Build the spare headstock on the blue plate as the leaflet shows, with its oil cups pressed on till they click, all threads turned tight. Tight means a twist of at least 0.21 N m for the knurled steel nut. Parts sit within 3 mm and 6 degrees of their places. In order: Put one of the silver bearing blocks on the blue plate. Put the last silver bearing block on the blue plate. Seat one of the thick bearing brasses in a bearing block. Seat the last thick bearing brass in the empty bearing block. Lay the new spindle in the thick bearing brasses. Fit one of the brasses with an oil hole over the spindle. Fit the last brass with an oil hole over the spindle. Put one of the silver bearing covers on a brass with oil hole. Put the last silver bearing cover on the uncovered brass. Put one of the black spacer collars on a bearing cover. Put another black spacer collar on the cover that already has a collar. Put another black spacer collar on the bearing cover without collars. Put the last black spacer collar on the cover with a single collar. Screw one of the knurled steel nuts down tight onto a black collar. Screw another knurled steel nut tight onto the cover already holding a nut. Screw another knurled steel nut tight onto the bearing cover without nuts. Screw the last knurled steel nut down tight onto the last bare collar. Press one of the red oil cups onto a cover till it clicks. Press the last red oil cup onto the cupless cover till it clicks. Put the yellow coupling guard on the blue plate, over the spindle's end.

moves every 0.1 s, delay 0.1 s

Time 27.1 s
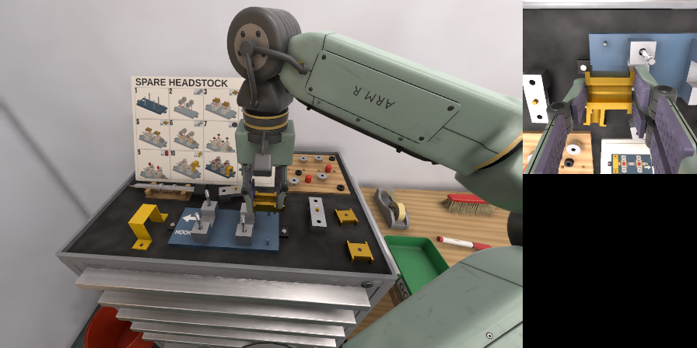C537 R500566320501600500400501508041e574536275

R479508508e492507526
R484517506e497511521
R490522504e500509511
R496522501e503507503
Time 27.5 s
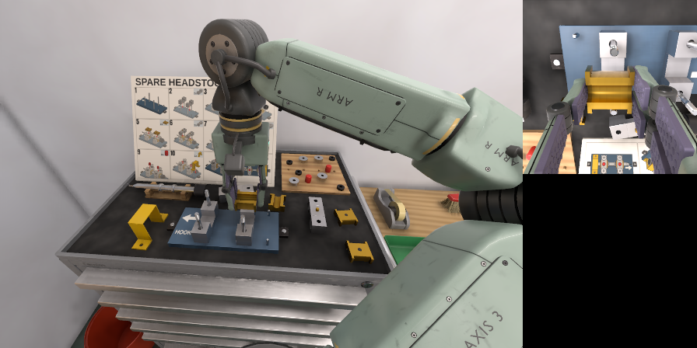C537 R492570323501600500400501508041e569536285

R499516500
R500509500
hold
hold
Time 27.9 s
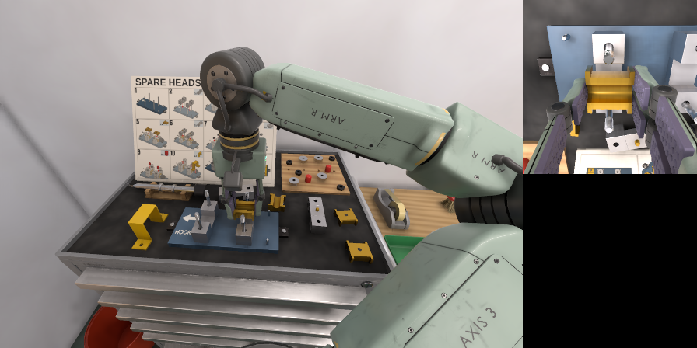C537 R491577324500600500400500508041e570538286

hold
R501503499500499500500
R502507498
R501508499
R500507499
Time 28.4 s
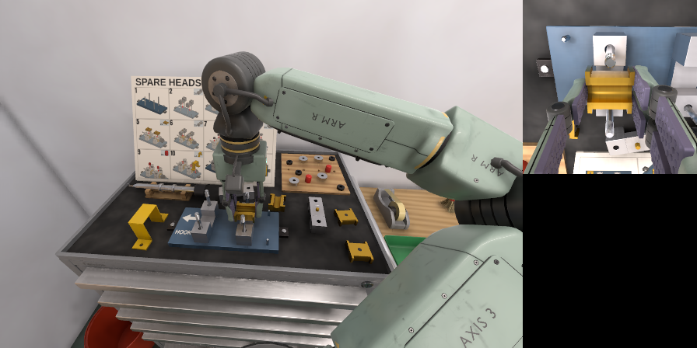C537 R492578323500600500400500507041e571539286

R500507500
R500508500
R500507500
R500507500
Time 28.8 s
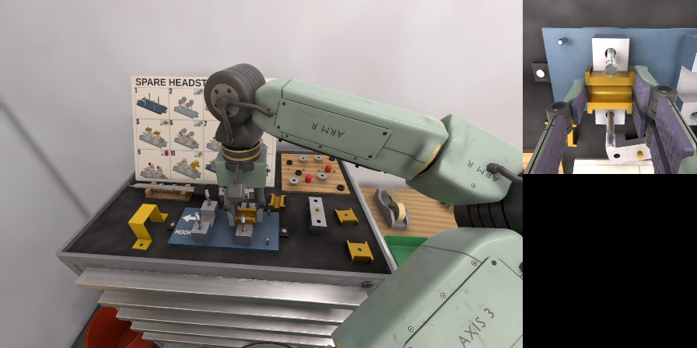C537 R492582323500600500400500507041e572541286

R500506500
R500505500
R500502500
hold
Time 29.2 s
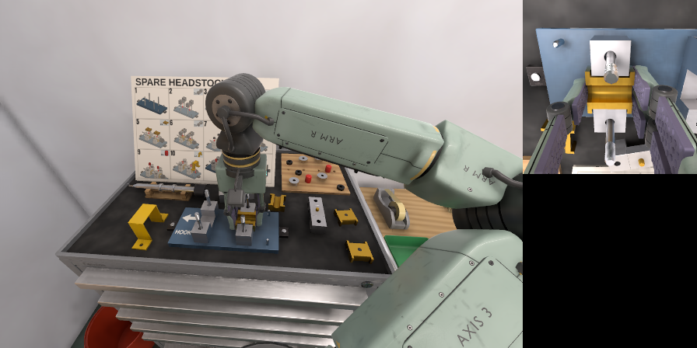C537 R492585323500600500400500507041e572542287

hold
R500501500500499500510
R500501500500499500509
R500500500500500500500
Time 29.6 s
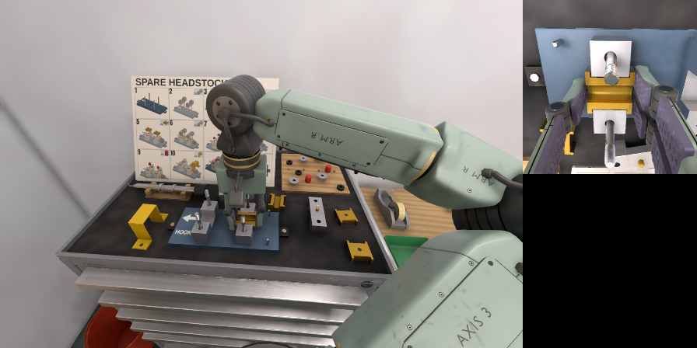C537 R492585323500600500400500506043e572542287

hold
R500496500
R500491500500501500500
R500482504500506500500
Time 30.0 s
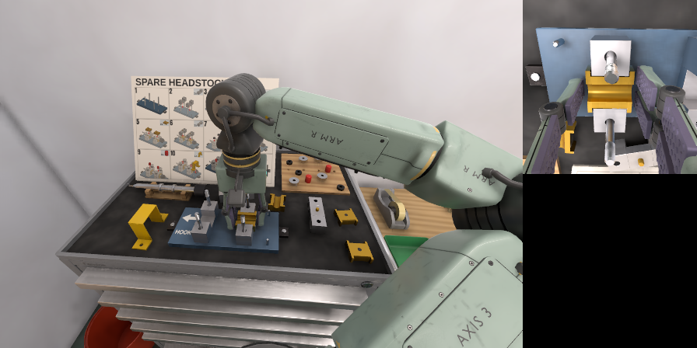C537 R492584323500600500400500506050e572542287

R498473509500513500500
R497471515500521500500e488483502
R497475519500527500500e488491511
R498480521500530500500e489499516
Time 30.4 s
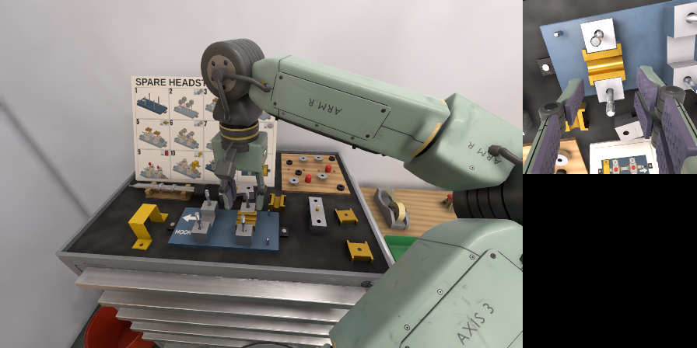C537 R491573328500600500404500530050e569536287

R499483520500530500500e491498512
R502488517500530500500e492493504
R505493516501530500500e496498504
R507500515501530500500e499500501
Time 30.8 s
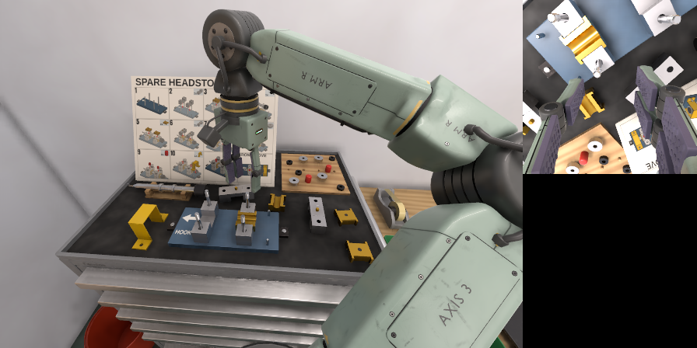C537 R491566336500600500427500568050e565534291

R510506514500530500500e501499497
R512511511500530500500e505506499
R515517510501531500500e509509497
R518521510501531500500
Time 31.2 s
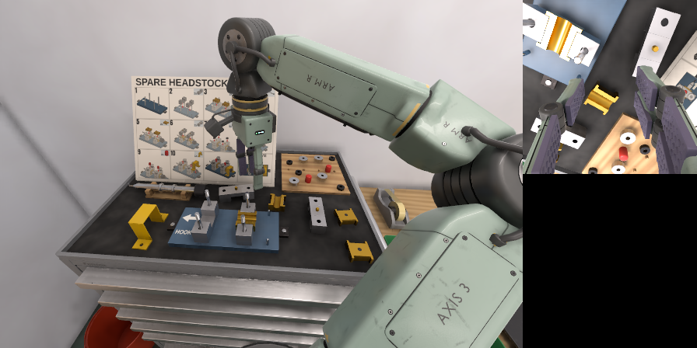C537 R496570342500600500465500594050e565535292

R519521508500531500500e511508491
R518521507500529500500e511515497
R514520505500522500500
R509516503500513500500
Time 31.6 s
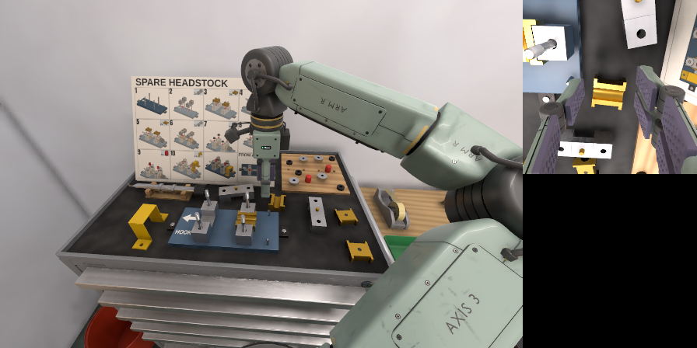C537 R503579345500600500507500600050e570540289

R505510501501507500500
R502506501
hold
hold
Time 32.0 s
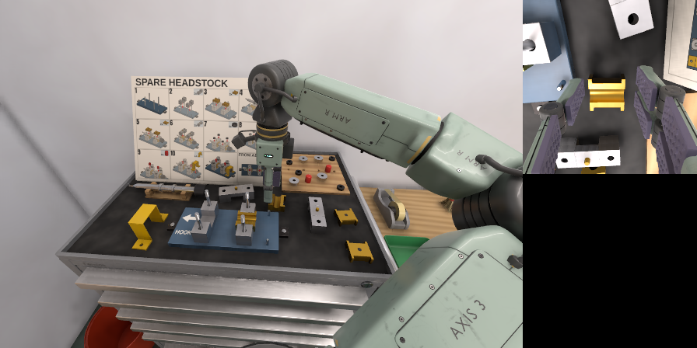C537 R505583346500600501517499599050e572541287

hold
R500504499
R500508499
R500511499499499500500
R500512499
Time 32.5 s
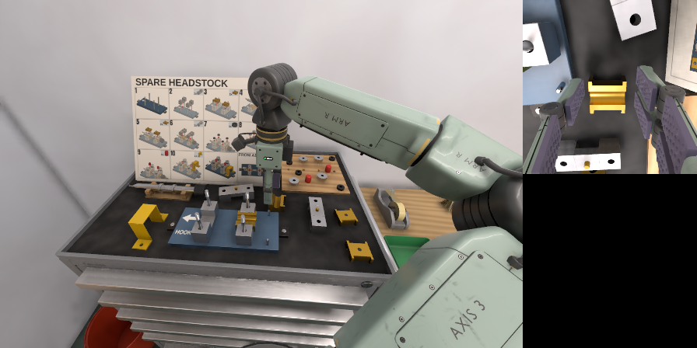C537 R505585346500600501517499599050e572542287

R500511499
R500508500
hold
R500501500
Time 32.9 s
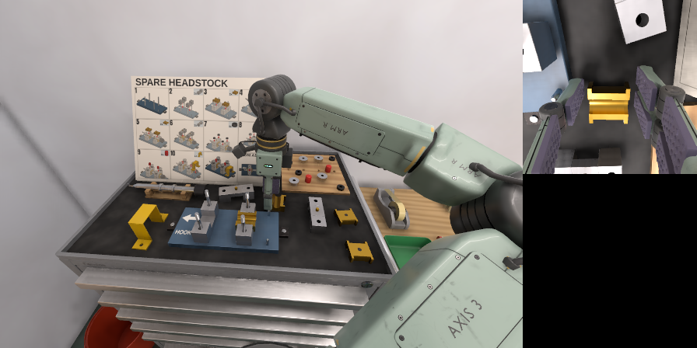C537 R505589345500600500516500599050e573544288

R500500500500500500481
hold
hold
hold
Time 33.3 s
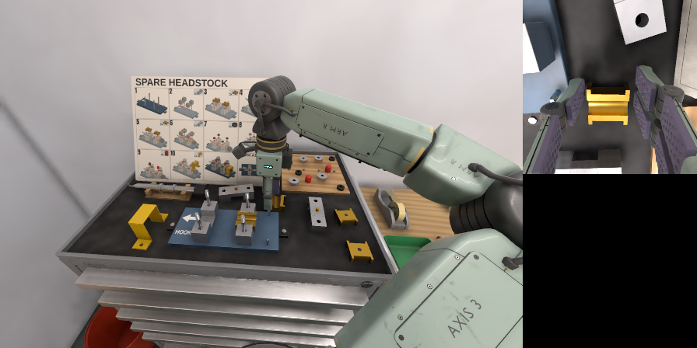C537 R505589345500600500516500599049e573544288

hold
hold
hold
hold
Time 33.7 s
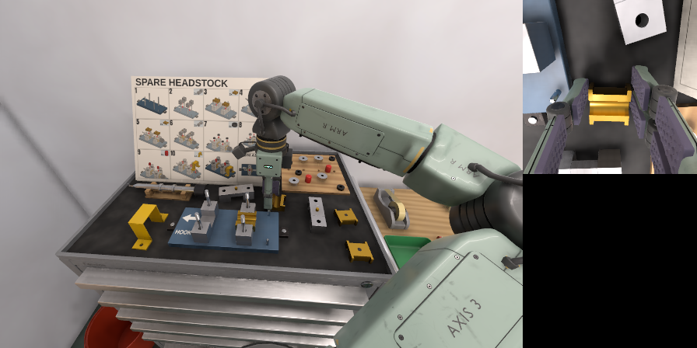C537 R505589345500600500516500599041e573544288

R499494500500501500500
R497485499500503500500
R492472497501509500500
R487461494500515500500e489487506
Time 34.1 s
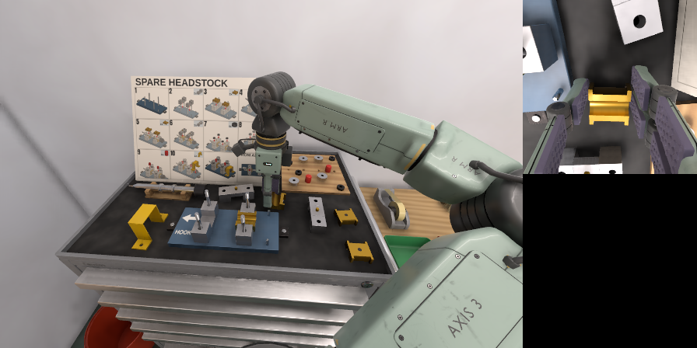C537 R505588345500600500517500599041e572543288

R482454492500521499500e485484509
R479455491500525500500e482484511
R477464490500527500500e482482507
R476476489500529500500e484487508
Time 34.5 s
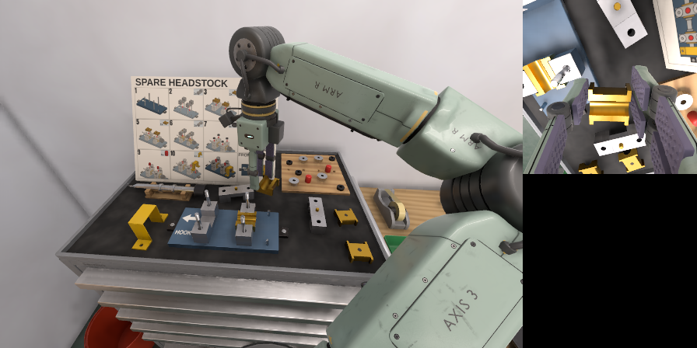C537 R498569342500600500545500589041e566536290

R474488489500530500500e486493511
R473495489500532500500e488500517
R473498489499533500500e487500516
R473498488499533500500e486498514
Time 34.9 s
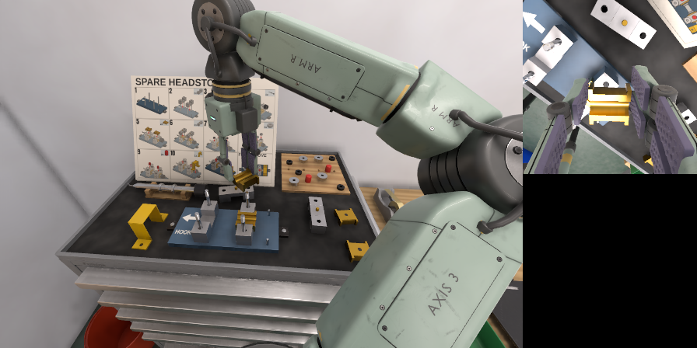C537 R487562337500600501580499560041e560532295

R473498488500533500500e486497513
R474500489501531500500e486502516
R476509490500528501500e489506516
R480519492499524501500e493509514
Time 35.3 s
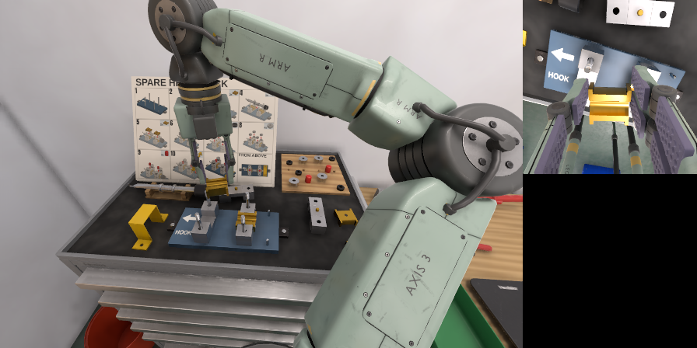C537 R475562333501600501599499517041e554532301

R489524495500514500500e498515514
R496525498500506500500e503517511
R499518500
R500511500
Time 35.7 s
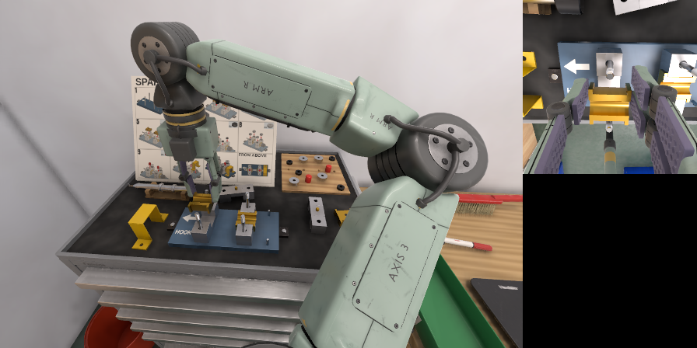C537 R470571330500600500600500493041e552537307

hold
hold
R500499500
hold
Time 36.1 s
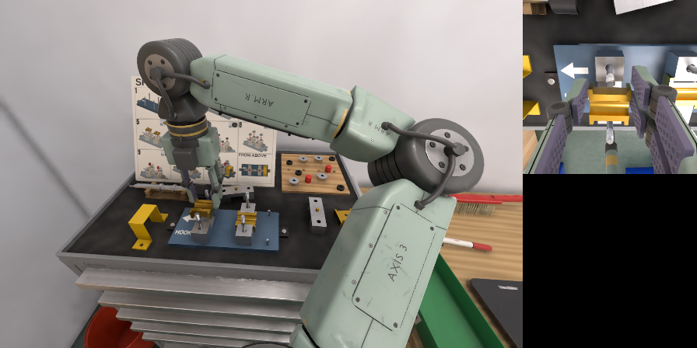C537 R469574330500600500600500493041e553538307

R500500500
R500503500500499500500
R500506500500498500500
R500507500500498500500
R500507499
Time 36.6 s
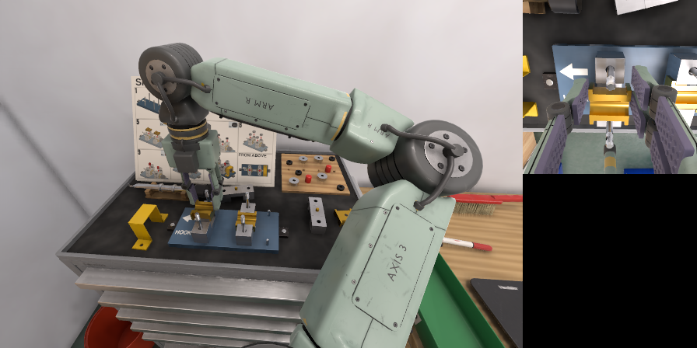C537 R469576330500600500600500495041e553539308

R500507499
R500508500
R500508501
R500507500
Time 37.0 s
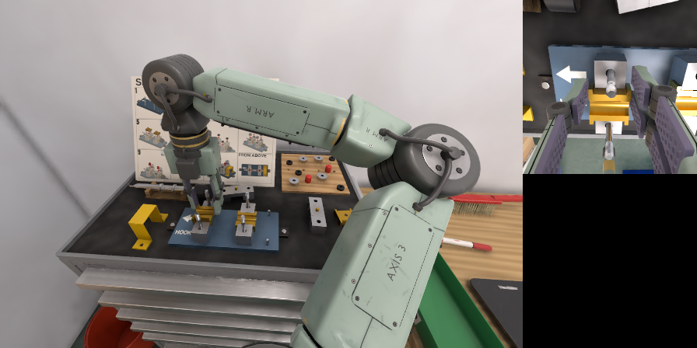C537 R469580330500600500600500495041e554541308

R500506500
R500505500
hold
hold
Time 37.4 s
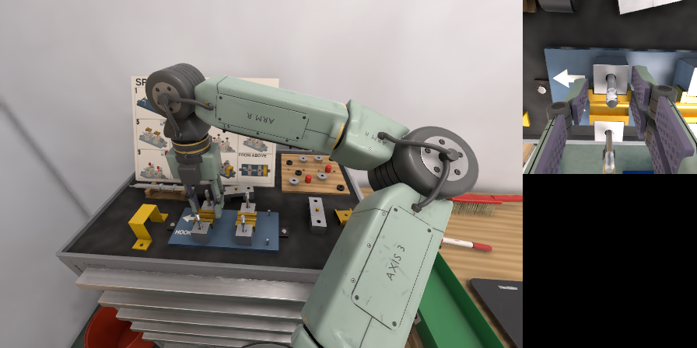C537 R469582330500600500600500495041e555542308

hold
R501500500500500500510
R501500500500500500509
R500500500
hold
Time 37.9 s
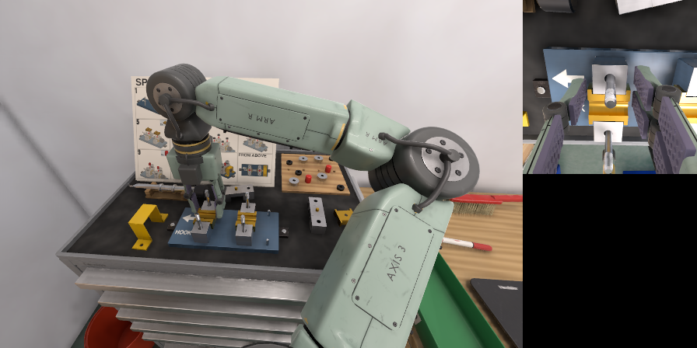C537 R470582330500600500600500495049e555542308

R500497500
R500491500
R500482500
R500471500
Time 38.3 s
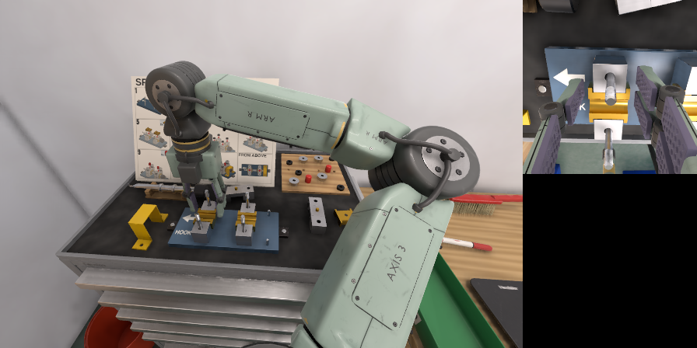C537 R470581330500600500600500495050e554541308

R499467505500496500500
R498471512499491500500
R497482522499484500487
R496495531500477500500e484514521
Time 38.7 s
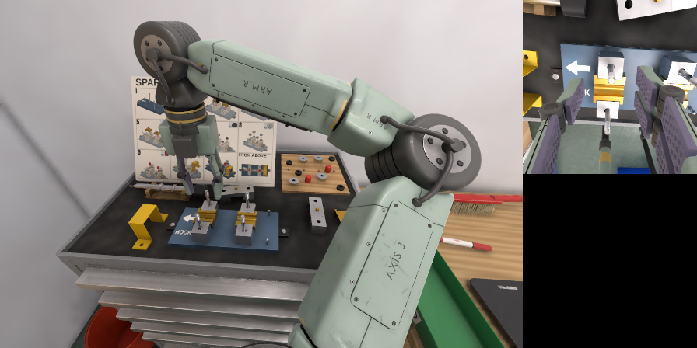C537 R469568333500600500600500501050e551537308

R493503536501472500500e481519525
R489506535501470500500
R485507530500469500500e480507516
R483507525500469499500e479499511
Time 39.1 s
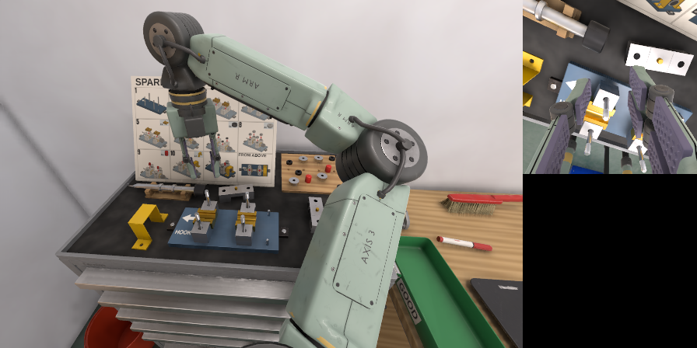C537 R466567346500600500592501538037e544543317

R479507520501469500500e478502512
R476507515501470500500
R472507511501470500500
R468506505501470500500
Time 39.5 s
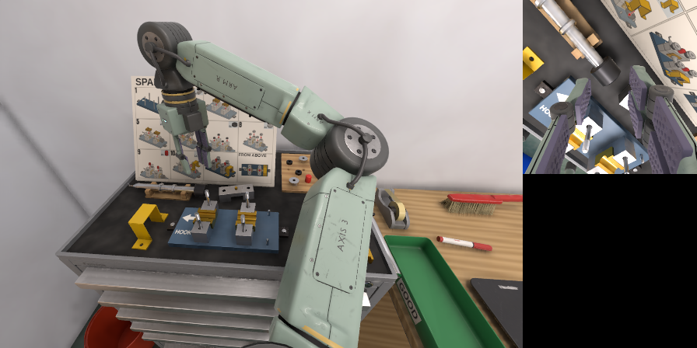C537 R458570355500600499566500575037e534545323

R465507500501470501500e474497508
R464507497501472501500e475494505
R468507495501476500500e476500506
R476510496500483500500e483505506
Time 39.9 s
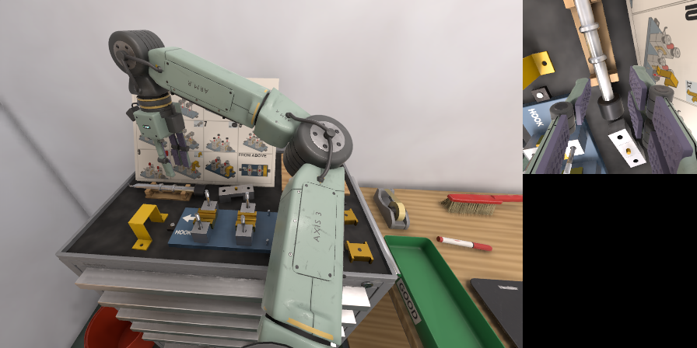C537 R443573356500600500527500596037e522545327

R485511497500490501500
R494508498500495501500
R498505499
hold
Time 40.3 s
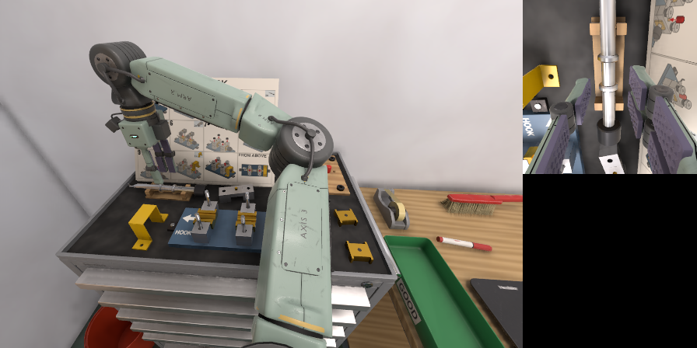C537 R436577355500600500510500600037e517547329

hold
hold
R500503500
R501508500
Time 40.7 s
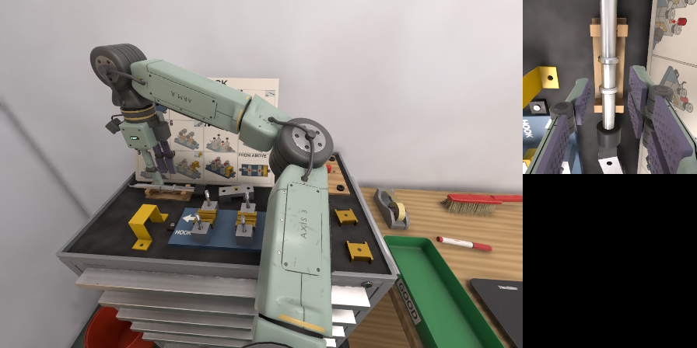C537 R436578355500600500510500600037e517547329

R501514500
R500518500
R500518501
R500515500
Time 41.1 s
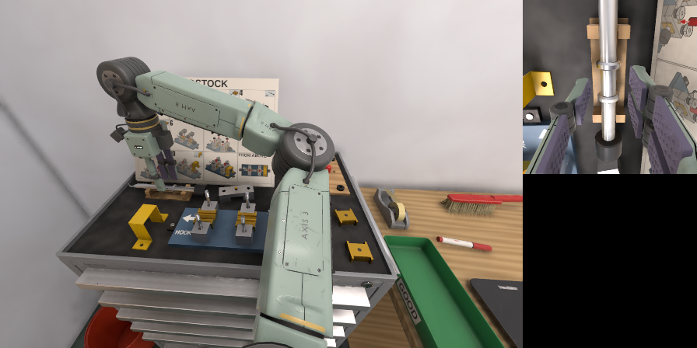C537 R436583355500600500510500600037e518550330

R501510500
R500505500
R500502500
R500501500
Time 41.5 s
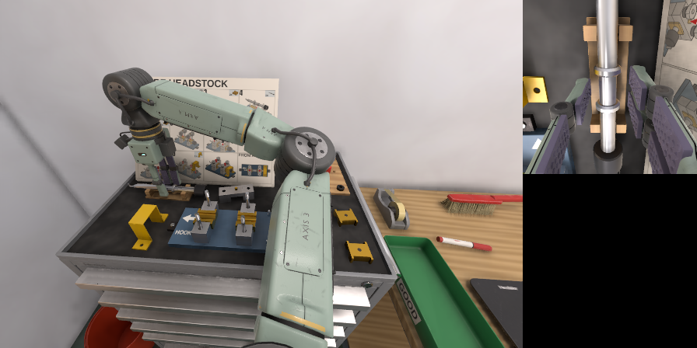C537 R436588355500600500510500600037e519552331

R500500500500499500473
R500500500
R500500500500500500500
hold
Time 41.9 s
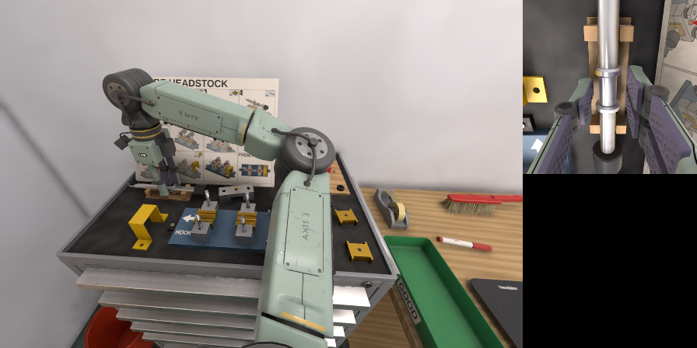C537 R436588355500600500509500600028e520552331

hold
hold
hold
hold
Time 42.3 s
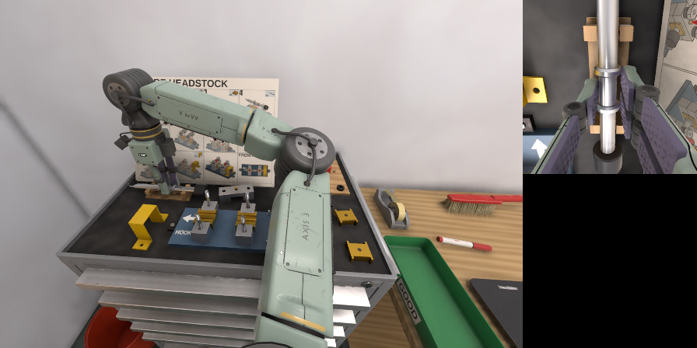C537 R436588355500600500509500600020e520552331

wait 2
R500494500
R500486500
R500472500
R501461498
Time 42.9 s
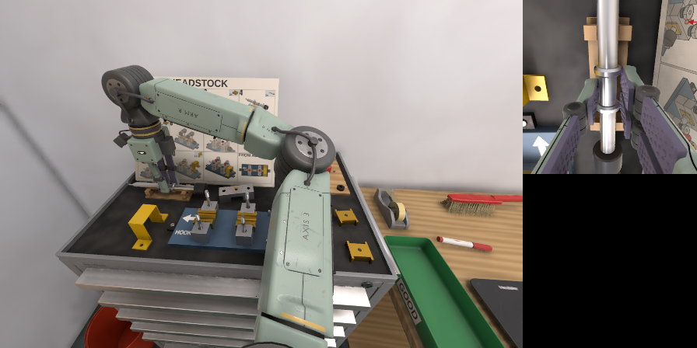C537 R436586355500600500509500600020e519551330

R508456494
R517458488
R528466481
R536474475500499499500
